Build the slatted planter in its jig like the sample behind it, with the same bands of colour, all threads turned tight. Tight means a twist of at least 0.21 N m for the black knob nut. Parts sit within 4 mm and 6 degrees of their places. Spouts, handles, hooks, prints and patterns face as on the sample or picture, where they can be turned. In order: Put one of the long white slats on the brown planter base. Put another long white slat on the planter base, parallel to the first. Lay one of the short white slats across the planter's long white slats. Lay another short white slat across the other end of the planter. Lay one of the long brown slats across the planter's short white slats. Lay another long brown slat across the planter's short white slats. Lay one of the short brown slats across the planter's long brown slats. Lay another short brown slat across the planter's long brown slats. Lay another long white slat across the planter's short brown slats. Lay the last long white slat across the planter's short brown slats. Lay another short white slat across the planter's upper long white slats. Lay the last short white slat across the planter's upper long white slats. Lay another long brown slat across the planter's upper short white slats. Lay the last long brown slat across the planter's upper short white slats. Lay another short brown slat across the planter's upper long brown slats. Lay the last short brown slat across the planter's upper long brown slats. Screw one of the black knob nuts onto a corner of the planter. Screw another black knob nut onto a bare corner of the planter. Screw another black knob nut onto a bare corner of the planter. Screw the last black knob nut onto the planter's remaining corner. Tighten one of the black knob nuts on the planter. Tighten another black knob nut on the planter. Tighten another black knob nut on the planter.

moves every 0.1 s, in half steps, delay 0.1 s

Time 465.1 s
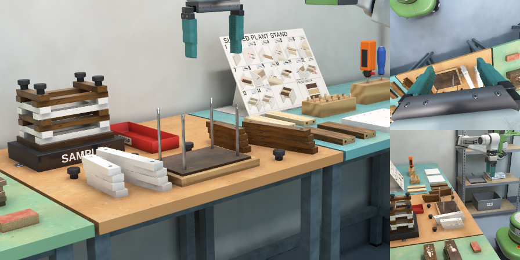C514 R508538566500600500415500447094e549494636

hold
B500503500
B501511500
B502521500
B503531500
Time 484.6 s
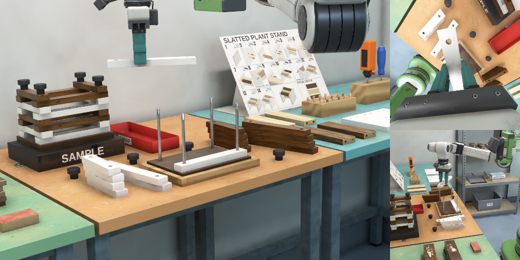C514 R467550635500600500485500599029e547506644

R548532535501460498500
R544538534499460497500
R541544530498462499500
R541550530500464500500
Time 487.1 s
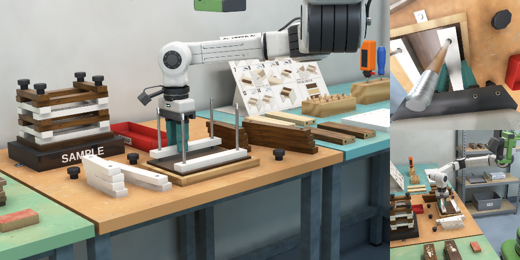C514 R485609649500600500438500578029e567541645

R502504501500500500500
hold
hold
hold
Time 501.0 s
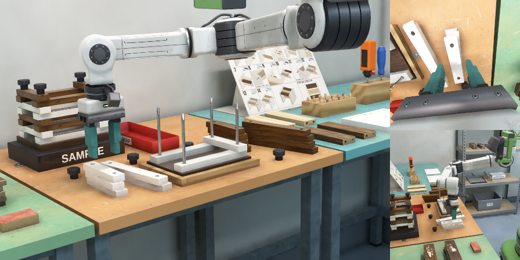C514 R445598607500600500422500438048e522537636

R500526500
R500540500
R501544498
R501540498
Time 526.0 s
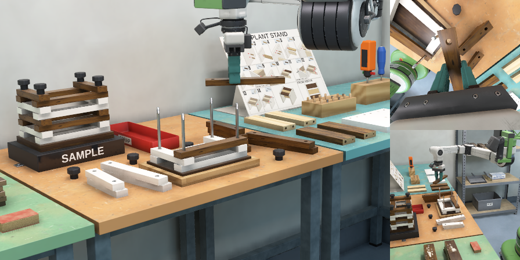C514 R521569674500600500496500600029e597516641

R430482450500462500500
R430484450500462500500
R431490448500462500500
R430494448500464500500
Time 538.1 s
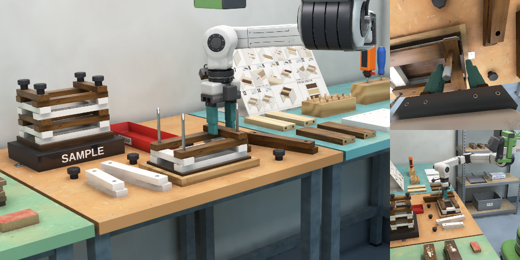C514 R514599658500600500578500563048e594534641

hold
R500480500
R500460500
R501432503
R502412505
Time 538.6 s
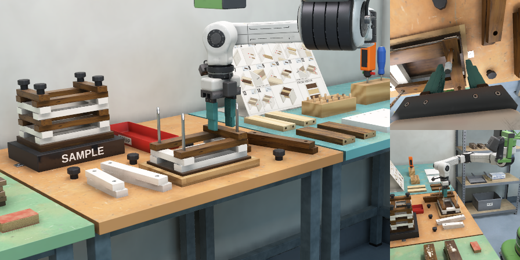C514 R514595658500600500578500563048e594532641

R501402518
R502408534
R505434562
R508468583
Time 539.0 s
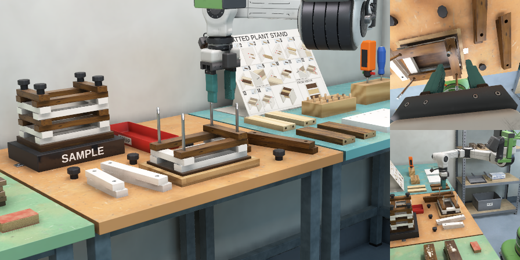C514 R514577662500600500578500563048e594521642

R509510590
R507540589500502500500
R508564583
R506576573
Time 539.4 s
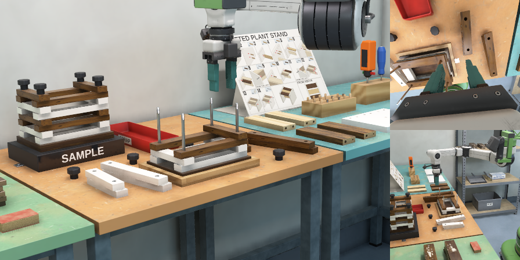C514 R515576680500600500578500562048e589521643

R506582562
R504580553
R504566535
R501548516
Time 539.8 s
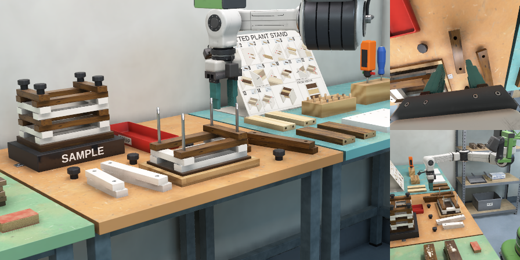C514 R517592693500600499579500562048e583528645

R500524504
hold
R500500500
hold
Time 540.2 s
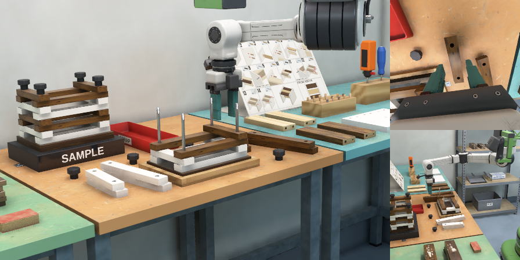C514 R517598695500600500579500562048e581532645

R500500500
R500506500
R500520500
R500534500
R498542499
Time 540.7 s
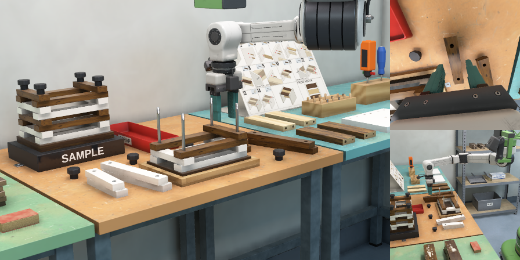C514 R517600696500600500579500562048e581533645

R498542499500502500500
R500534500
R503522499
R501510498
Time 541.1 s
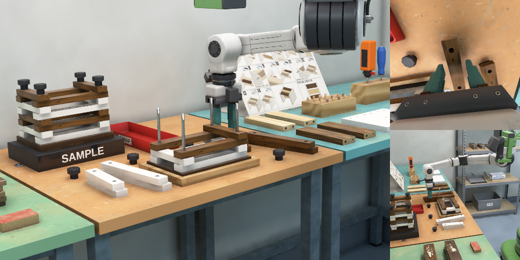C514 R517608696500600500579500561048e580537644

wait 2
R500498500500500500460
R500498500500500500460
R500498500500500500460
hold
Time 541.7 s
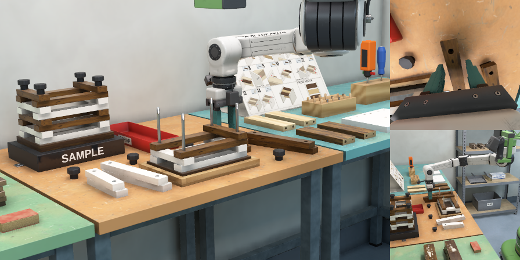C514 R517609696500600500579500561048e580538644

hold
R500500500500500500462
hold
hold
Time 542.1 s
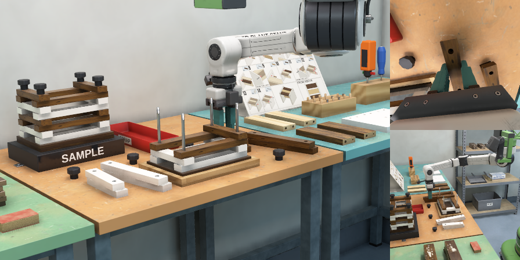C514 R517609696500600500579500561029e580538644

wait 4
R500478500
R499454497
R496422494e509464504
R493402486e512458503
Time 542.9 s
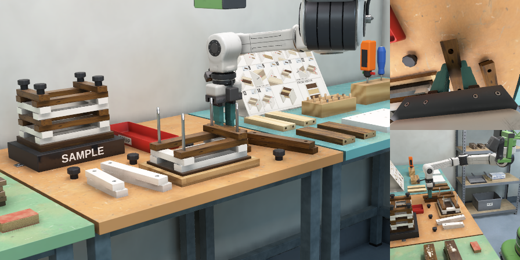C514 R517605695500600500579500561029e581535644

R486390474500498500500
R478394461
R472406447
R464416435
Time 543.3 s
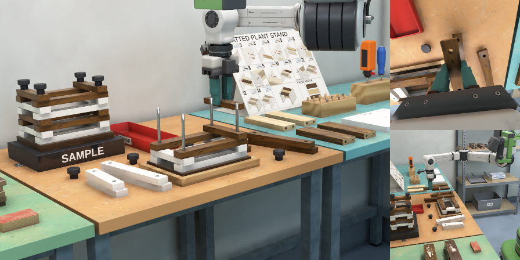C514 R514584691500600501579500562029e583525645

R457432421
R450446413
R446462407
R445474404
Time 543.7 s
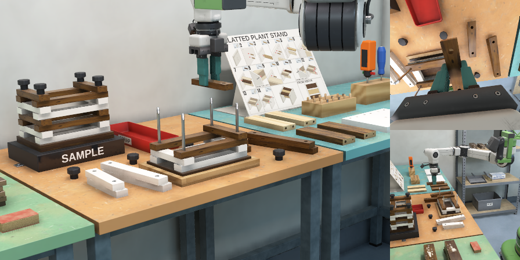C514 R505570675500600501579500562029e582517645

R445486400
R445494400498498499500
R443504399
R444512401
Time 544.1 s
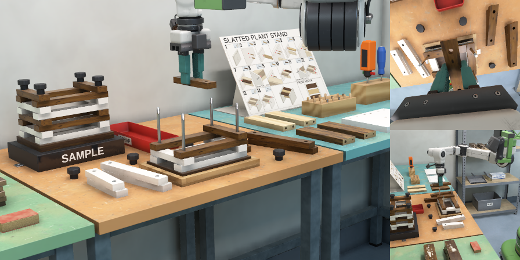C514 R494566655500600500578500562029e575515646

R447520405e443518504
R452528414
R468534441
R485534471
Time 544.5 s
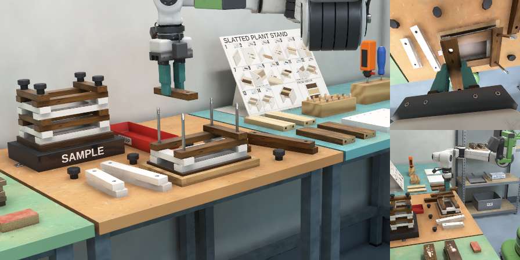C514 R483570635501600500578500562029e564518647

R495522491
hold
hold
hold
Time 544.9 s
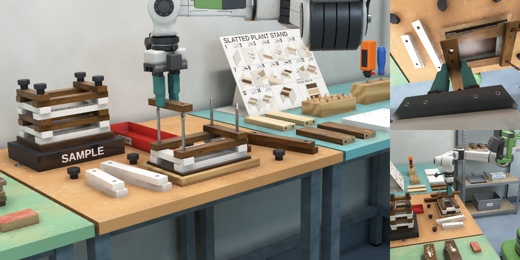C514 R480575631500600500578500562029e561520647

R501508503
R501518503
R500526500
R500530500
R500550500
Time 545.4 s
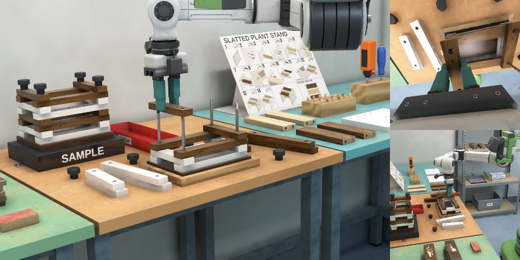C514 R480578632500600500578500562029e561522647

R500568500
R501576498
R500568500
R500552500
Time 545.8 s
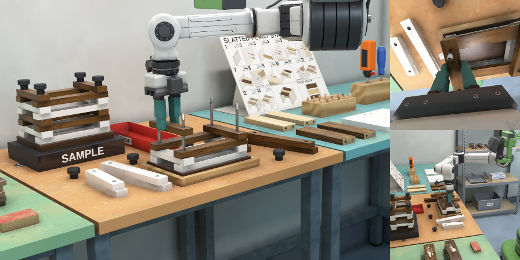C514 R480591632501600500578500562029e561529647

R500532500500500500519
R500514500
hold
hold
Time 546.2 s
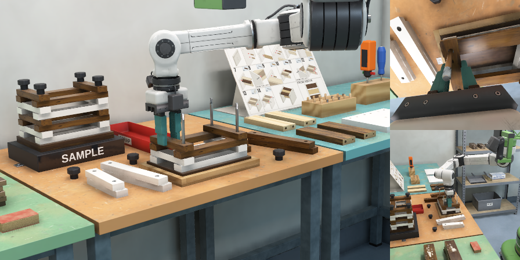C514 R480599632500600500578500562029e561533646

hold
hold
hold
hold
R500480500
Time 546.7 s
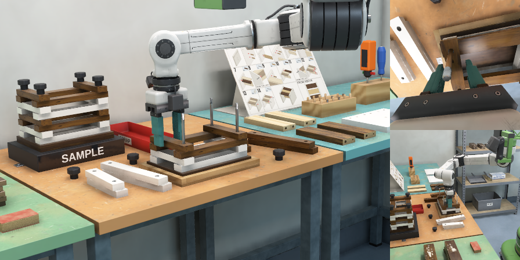C514 R480599632501600500578500562048e561533646

R500458500
R496428498500498500500
R491410496500496500500
R476400491500494500500
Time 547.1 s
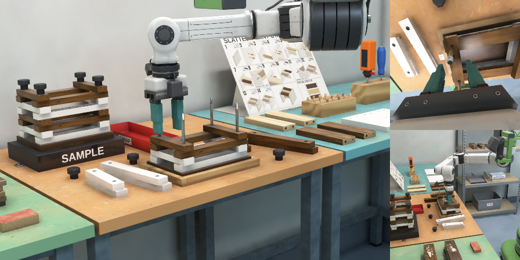C514 R480588632500600500578500563048e561528647

R458412487500492500500
R432450480500490500500e428480493
R416494472500492500500
R416540472500492500500
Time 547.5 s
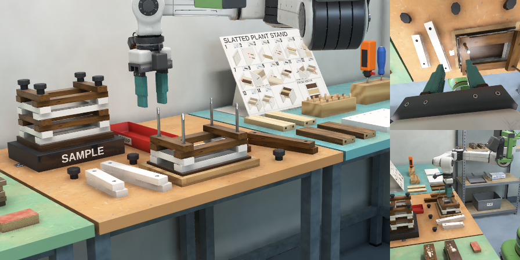C514 R469574628500600500574500568048e552519646

R429570478500492500500
R448586485501492503500
R464588488501492503500
R481572493
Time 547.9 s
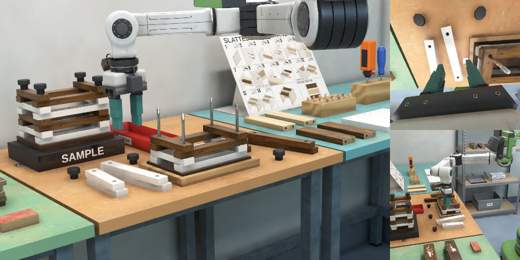C514 R456588624500600500570500572048e537526643

R493550497
R498526499
hold
hold
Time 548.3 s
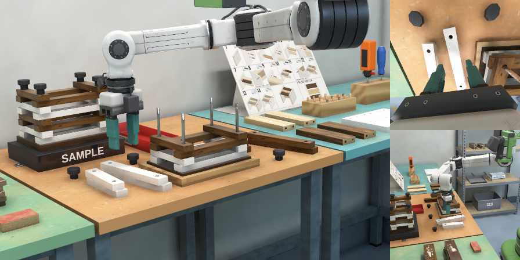C514 R454598623500600500569500573048e534532642

hold
R500516500
R500536500
R501556498
R501562498
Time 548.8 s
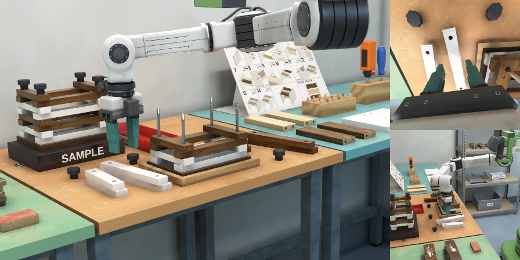C514 R454601624500600500569500573048e534534641

R502554501
R502540501e497528497
R500520500e496516498
Re498508499
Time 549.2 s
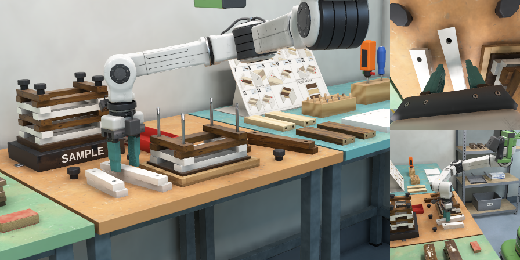C514 R454612624500600500569500573048e534540640

hold
R500500500500498500460
R500498500500500500460
R500498500500500500460
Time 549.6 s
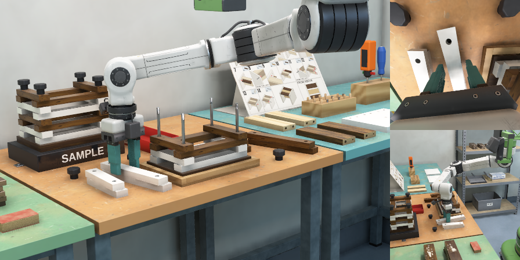C514 R454613624500600500568500573048e534541640

hold
hold
R501500498500500500460
hold
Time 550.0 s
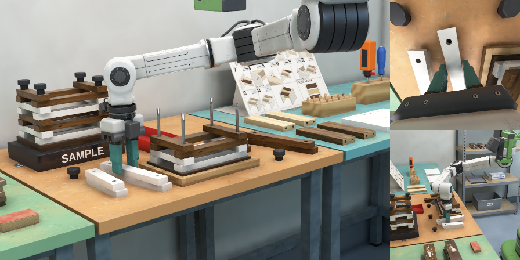C514 R454613624500600500568500573032e534541640

hold
hold
hold
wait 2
R502480501
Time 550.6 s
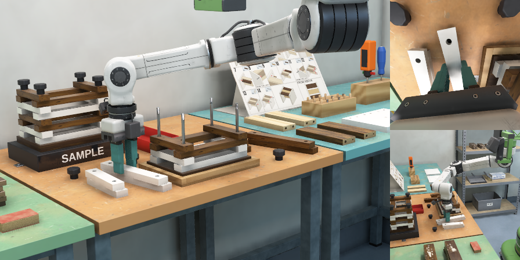C514 R454613623500600500568500573029e534541640

R500454500
R499424502
R500404500
R502396501500492500500
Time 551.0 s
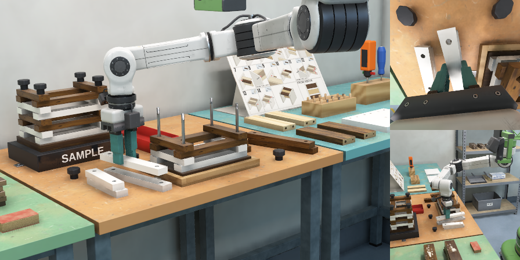C514 R454605623500600500568500573029e534536641

R503400499500482500500
R504414500498472499500
R507426499499464497500
R511434501500462500500
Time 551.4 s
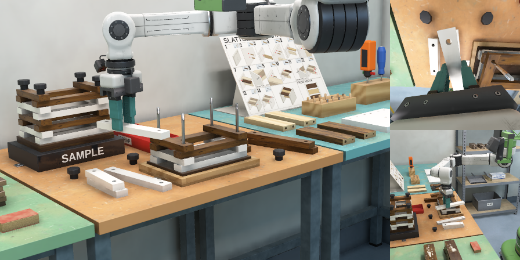C514 R454585624500600500560500580029e535525643

R514436502500462500500
R521438503500462500500
R525440503500460500500
R533444504500460500500e526478505
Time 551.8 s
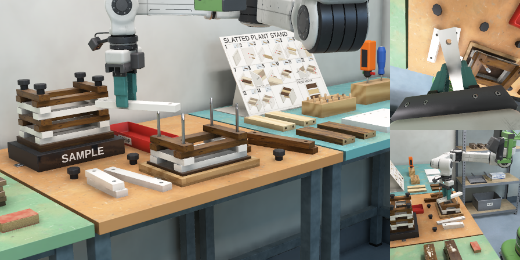C514 R457572624500600500535500594029e538517643

R540448505500462500500
R548456505500462500500
R555464506500462500500
R560476508499460497500
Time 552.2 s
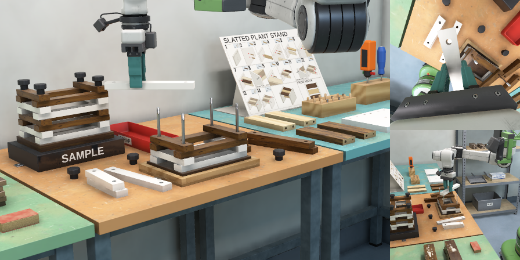C514 R465561625499600500508500600029e545513645

R563486507501460498500
R563498507500462500500
R565504508500462500500
R565512508498462499500
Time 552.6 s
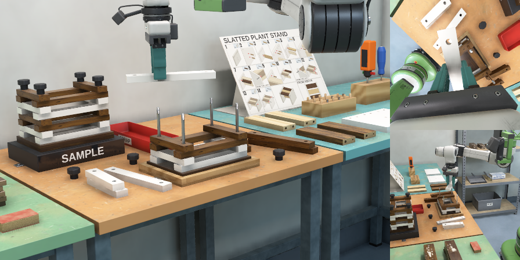C514 R478558626500600500479499598029e557512646

R563516507500462500500e564504499
R560522508501462498500e563494496
R558528507501462498500e560502495
R555542506498468499500e560522495
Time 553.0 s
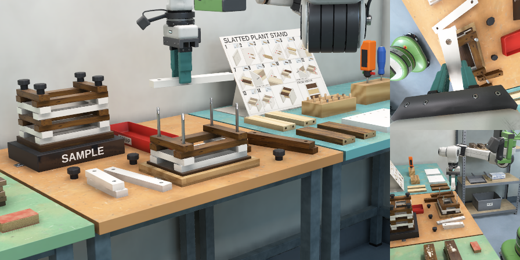C514 R491561628500600500453499588029e571513646

R548554505498476499500
R531554504500486500500
R513544501
R501526498
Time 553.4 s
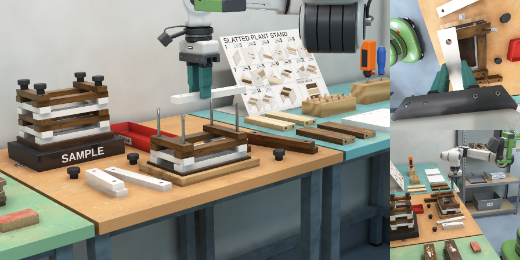C514 R501571629500600500438500578029e582519645

R500508500
hold
hold
hold
R500506500
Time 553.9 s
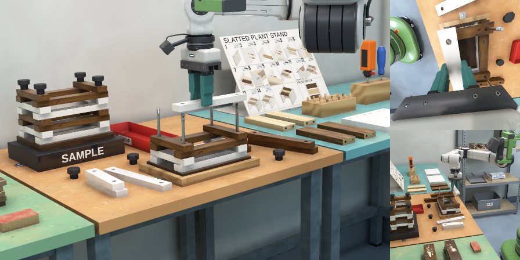C514 R501575629500600500437500578029e582521645

R501516498
R499522497
R500526500
R500540500
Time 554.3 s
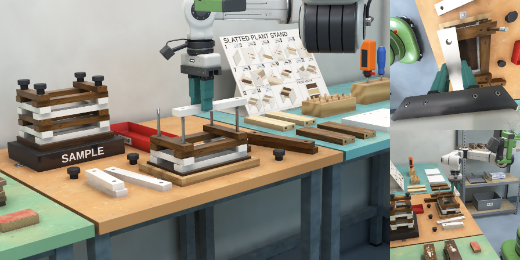C514 R501578629500600500437500578029e582522645

R500556500
R500562500
R500558500
R501542498
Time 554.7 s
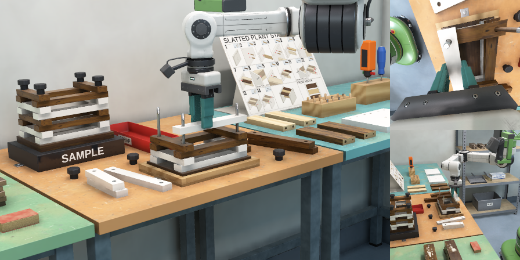C514 R501590629500600500437500578029e582528645

R501528498500500500519
R500512500
hold
hold
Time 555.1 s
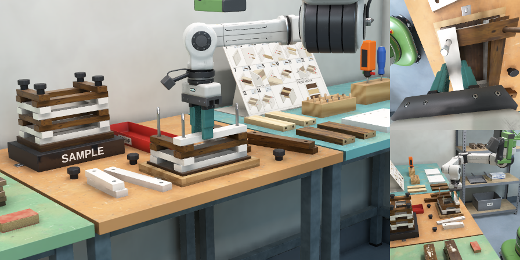C514 R501595629500600500437500578029e582532645

hold
hold
hold
hold
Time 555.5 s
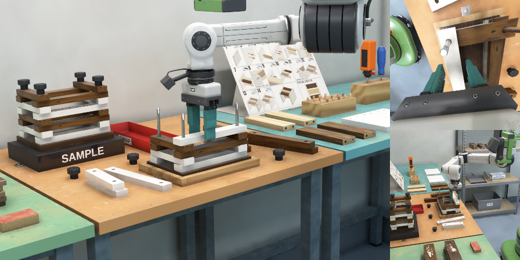C514 R501595629500600500437500578048e582532645

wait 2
R500480500
R500456500500502500500
R498434499500512500500
R492424498500522500500e488466503
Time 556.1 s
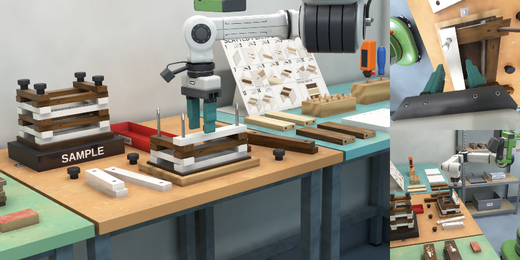C514 R501589629500600500439500579048e582529645

R482428496500532500500
R473438496500538500500
R460452495500540500500
R451464493500538500500
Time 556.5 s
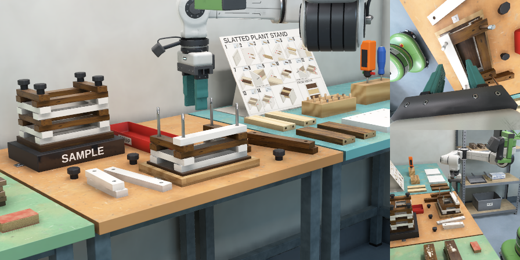C514 R497575628500600500459500591048e578522646

R442480491500538500500
R440494492500540500500
R437506493500540500500
R438516491500540500500
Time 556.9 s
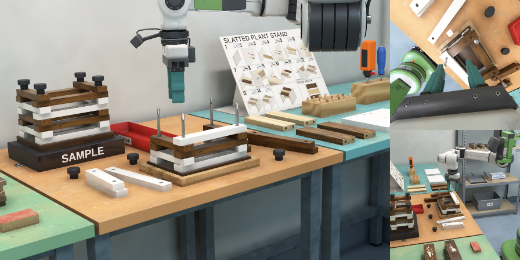C514 R485572627500600500486500599048e566518647

R442524493500540500500
R444530492500540500500
R446534493502538501500
R449536492502538501500
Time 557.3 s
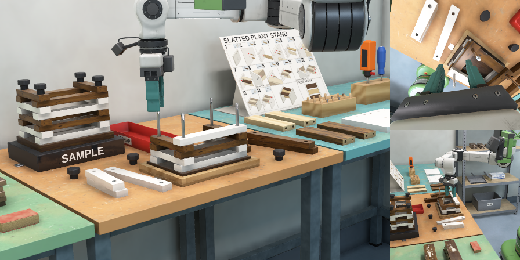C514 R472577625500600499515500599048e553520647

R452542493500540500500
R455544492500540500500
R460548495502538501500
R465552495502538501500
